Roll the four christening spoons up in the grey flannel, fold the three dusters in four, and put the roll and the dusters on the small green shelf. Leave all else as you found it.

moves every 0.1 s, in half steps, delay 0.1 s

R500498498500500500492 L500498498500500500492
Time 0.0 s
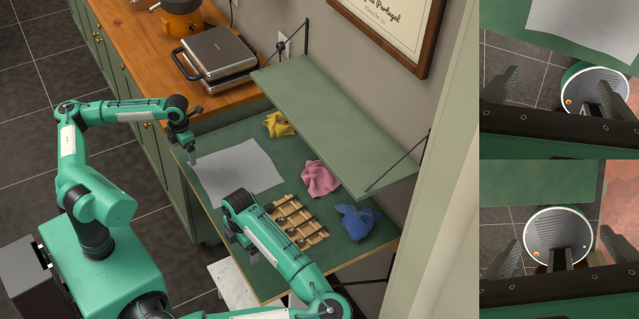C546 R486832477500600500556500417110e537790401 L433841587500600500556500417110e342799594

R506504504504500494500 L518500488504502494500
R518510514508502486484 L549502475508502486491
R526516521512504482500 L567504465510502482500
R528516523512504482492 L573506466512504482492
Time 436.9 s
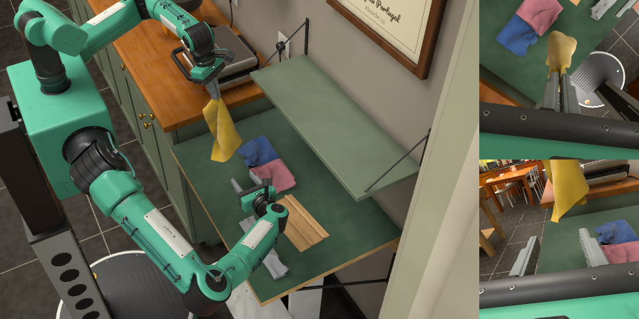C546 R486824542456514589590500545056e464785419 L468776586518598489445500416004e406736669

R496498504508504494500 L496482498500468500500
R496498502508504494500e486522502 L496484498500468500500
R496498504506506494500 L496484498500470500500
R496498506506506496500e484522502 L496484498500470500500
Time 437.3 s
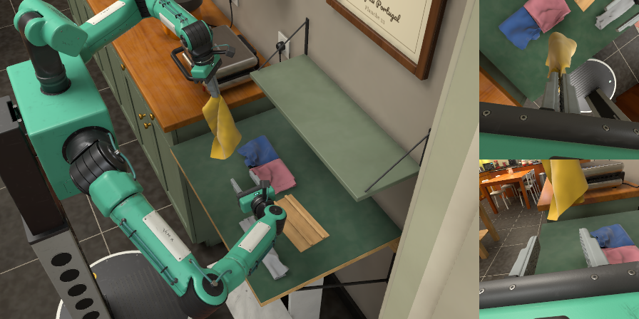C546 R486824542459511591591495542056e461789418 L468773586520598493465500406004e408733667

R496496506508506496500 L496484500500468500500
R496498506508504494500e484524504 L496486500500468500500
R496498506508504494500 L496484498500470500500
R496498504506506496500e482524504 L498484498500470500500
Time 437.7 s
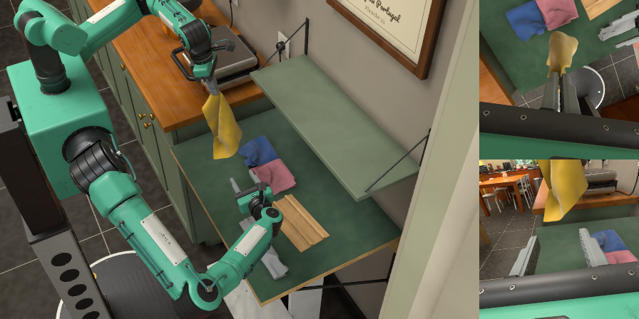C546 R485823543463507593592489538056e458793418 L468770586521598498488500401004e409730666

R496496506506506494500 L498486498500468500500
R496498506508504494500e484526506 L496486498500468500500
R496498506508504496500 L496484500502468500500e506480490
R496498506506506496500e480526506 L496486500500470500500e506478488
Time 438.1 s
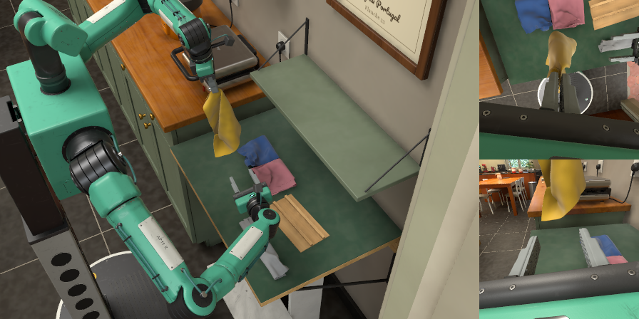C546 R485823544466503594593483534056e454798418 L468767585521598503512500401004e411727663

R496496506506506494500 L496486498500470500500
R494498506508506494500e478528510 L496484498500468500500
R496496508508504494500 L496484498500468500500
R496496508508504494500e480528512 L496484498500470500500
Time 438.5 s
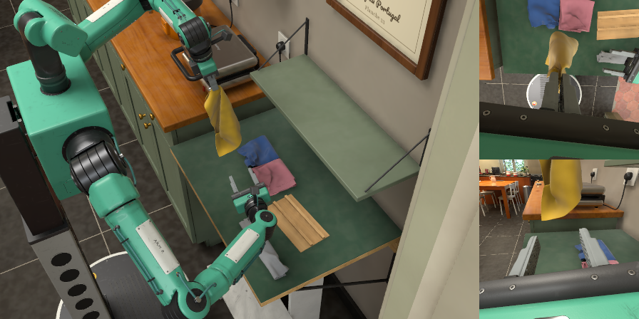C546 R485823545470499595593478529056e449803419 L467764584519598508535501406004e412722661

R496496508506506496500e478530514 L496486498500470500500
R494498510506506496500e476530513 L496486498500468500500
R494496510508504494500e480528516 L496484498500468500500
R494498508508504494500e480528516 L496484498502470500500
